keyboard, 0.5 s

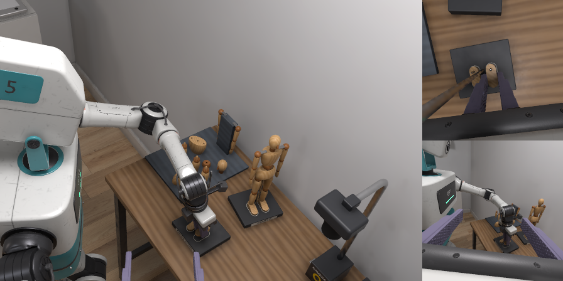R -1 902 498, -7 21 98, 100 3 7, 128. L 110 1282 819, 17 98 11, 57 0 -82, 22. Base. Camera 1346, 8 73 68, 99 -11 0

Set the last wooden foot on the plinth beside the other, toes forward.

L> f12 s1 x9
